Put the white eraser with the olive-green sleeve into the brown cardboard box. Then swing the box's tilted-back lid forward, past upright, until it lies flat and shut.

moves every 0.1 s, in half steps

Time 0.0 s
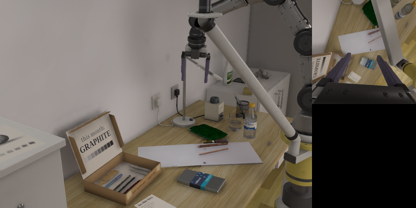C520 R536599591498599513598504479080e596513547

hold
R494500497502496500500
R485498493508488503500
R477498488514480503500
R473498485518474504497
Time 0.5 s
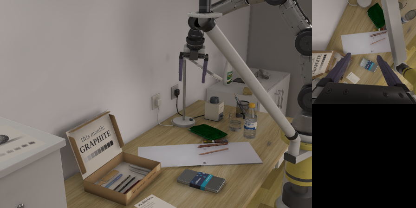C520 R532599589495598520599507490077e596512545

R473498483520470506500
R475500484522468506500
R477504486522468506500
R479506486520468506500
R483506484520468506500
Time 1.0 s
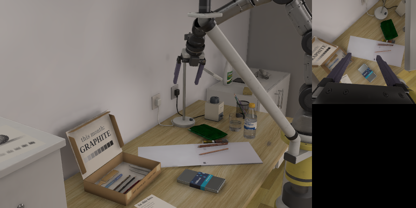C520 R526599585482592535597511522077e599511540

R485508485522468506495
R490522479518468504500
R497542468510466499496
R514564461504464496500
R532580461503464494500
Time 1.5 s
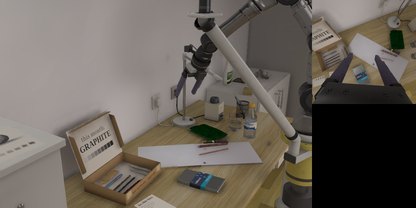C520 R526610577469587538585507553068e601512536

R545590466501468494500
R555590473501472494495
R562588482503472494500
R566588486503468494496
R564588498501464494500
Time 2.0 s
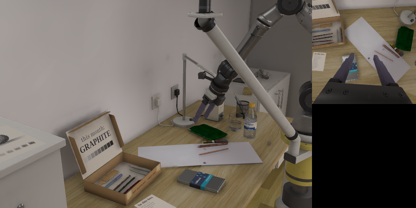C520 R540632571465588531568502573059e604519537

R559584512501464492496
R556578529501462492500
R552574545503462494497
R547568561502464498500
R539560576500464500497
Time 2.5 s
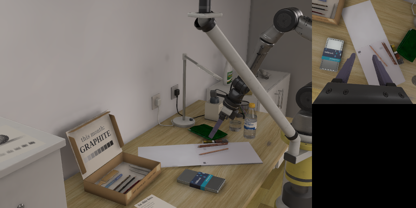C520 R555655583460590517536499593049e607534546

R532550587500466502500
R527542595500470504497
R521534600500472502500
R516528604502474502500
R512524604502476502500
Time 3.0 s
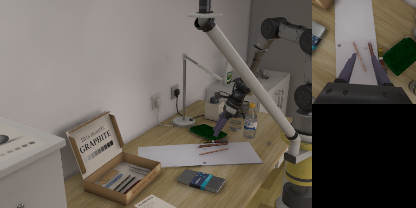C520 R562665609454589504508500600046e606544573

R509518601500478502497
R506514587500482502500
R504510565500486502500
R502506538502492500500
R500502516
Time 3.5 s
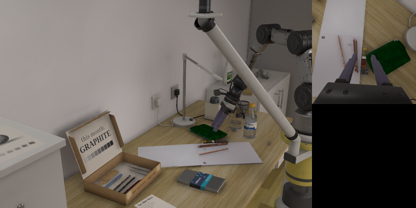C520 R563668627453588497495500600043e606552590

hold
R500500500500500500500
hold
R500500500500500500495
R492510499
R480526498500500500492
R468540499
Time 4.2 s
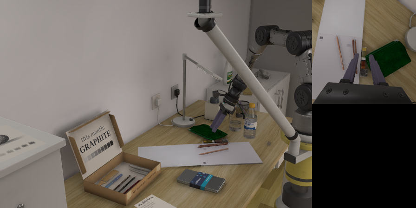C520 R561670627453588497495500600031e605554591

R462548500
R466546501
R478538500
R488530501
R494526499
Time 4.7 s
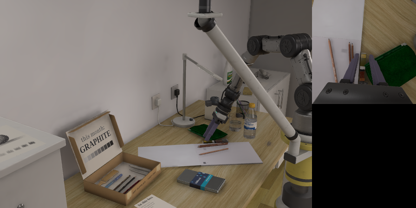C520 R554682627453588497495500600031e599564593

R498520500
hold
R500502498
hold
R500500500500500500469
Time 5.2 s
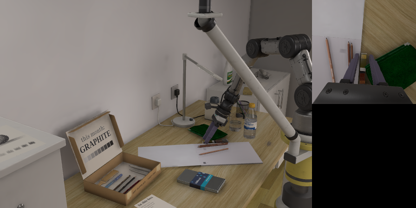C520 R554684627453588498495500600031e599567594

hold
hold
hold
hold
R500490500
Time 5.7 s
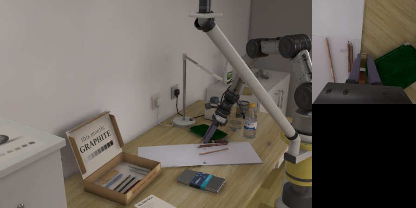C520 R554684627453588498495500600017e599567594

R500474500
R500458500
R500448500
R500450500
R500460500
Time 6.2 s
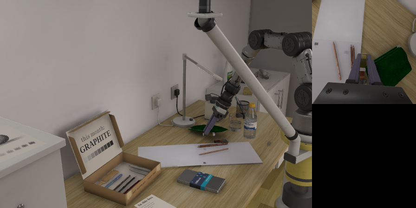C520 R554672627453588498495500600017e600558591

R500476500
R500490500
hold
hold
hold
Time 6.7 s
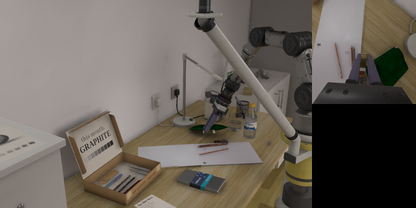C520 R554670627453588498495500600017e600555590

hold
hold
R492492479499504506500
R486482455501510512500
R481472428502514516500
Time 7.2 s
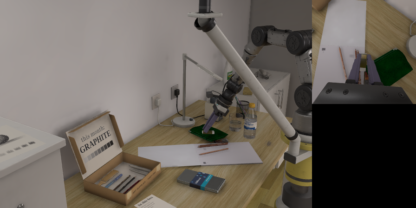C520 R552668620448585501500499600017e601553586

R476468411500516520500
R473470403498520520500
R473476403496524518500
R477486407493528507500e502484416
R476494413488530497500e486478432
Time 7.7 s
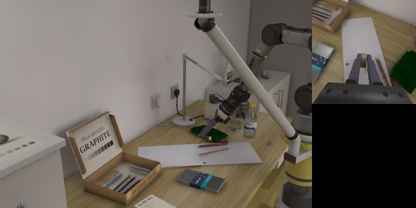C520 R545662595439579511522503598017e604548563

R463498424487528493500e471480447
R446500435489524493500e462488456
R425500445495516493500e458500460
R410498451499510494500
R404498457501508494500
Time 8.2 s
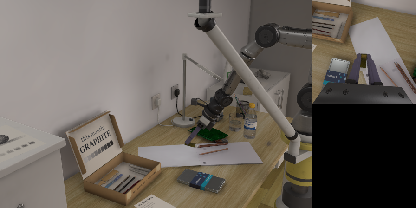C520 R526661579447583516538506592017e594547550

R399498462500506496500
R397498466500504496500
R396498470500504496500
R396498474500506496500
R396498476500506496500
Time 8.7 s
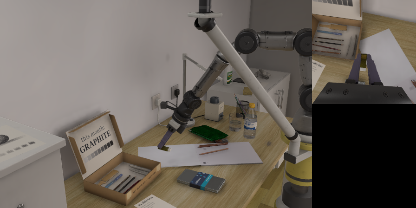C520 R501661571452586519543504590017e574551545

R396498476500506496500
R396498476500506496500
R394500476502506496500
R398510476503506494500
R416538478500506496500
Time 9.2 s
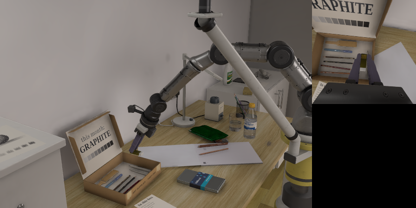C520 R470663564459588523549500587017e553559541

R439566484500504498500
R467582493
R488578499e486574501
R500560500
R502540502
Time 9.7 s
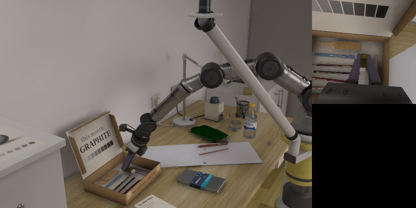C520 R464682562459588524550500587017e545579539

R500520500
hold
R500500500
hold
R502500500500500500511
hold
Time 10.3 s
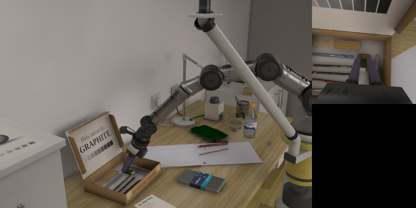C520 R464683562459588524550500587021e545581540

R500500500
hold
R500496500
R500476500
R500456500498502500500
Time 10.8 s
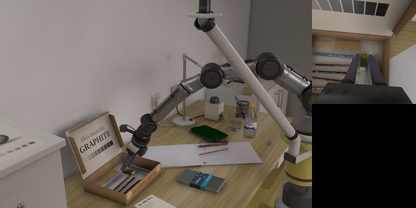C520 R464680562459588523550500587028e545579540

R498450500493512505500
R500456500487524509500
R500462500485530511500
R498464502485532513500
R498466500485532513500
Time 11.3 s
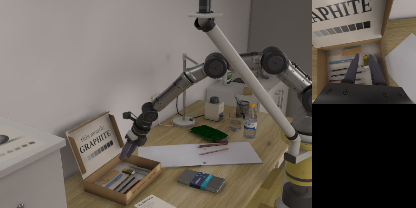C520 R464670562457587523566514574028e548570539

R496464500483530512506
R494462499483530510500
R492458501485532511505
R490454501485532513500
R492452503485532513504
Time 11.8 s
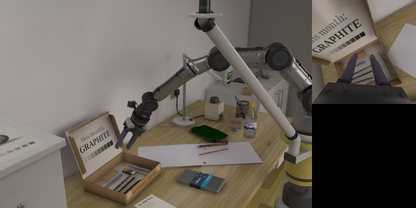C520 R462657562453585523583533545043e551564539

R490448503485530513500
R488446503485530513504
R488450501483532512500
R490454501483532512505
R490452503485530513500
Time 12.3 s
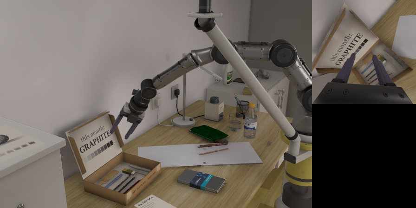C520 R459643563450583525587548513052e554558539

R488452503485530511504
R486452503485530511500
R486454505485532513505
R485458507485532513500
R483466506483530512504
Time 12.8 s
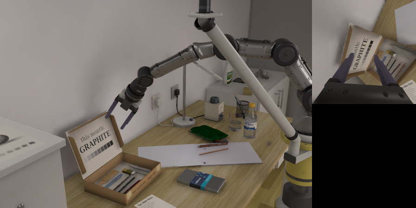C520 R455631564448581528580557481065e555554538

R481474508483530512500
R477480512485530511500
R458492522491522507500
R439510534496510504500
R441530535
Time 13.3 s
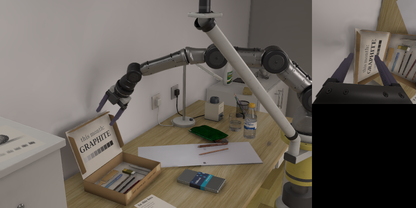C520 R444629570448580529570560460065e548562540

R453542528500500502500
R466546519
R477540512
R487522507
hold
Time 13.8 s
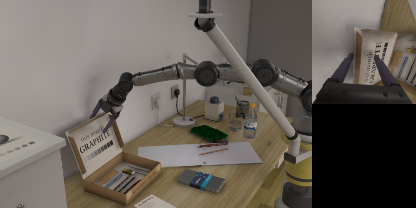C520 R437638574448580529569560460065e541578543

R500500500
hold
R502500496
R519496488e515476491
R540490476500500498500
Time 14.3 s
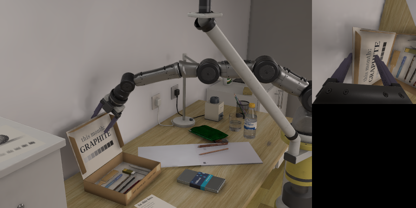C520 R440638572447580530569560461065e543576542

R561486466498500496500
R574490459
R581496455498500496500
R581502455496500496500
R578516457496500496500
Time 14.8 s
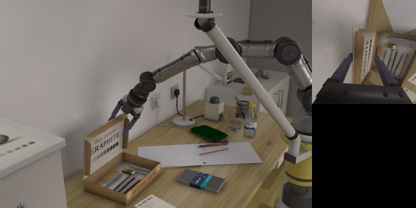C520 R460637561450582528571558460065e556557536

R574530459498502496500
R566546462499500494500
R557558467496500496500
R549570472
R542576478500500498500
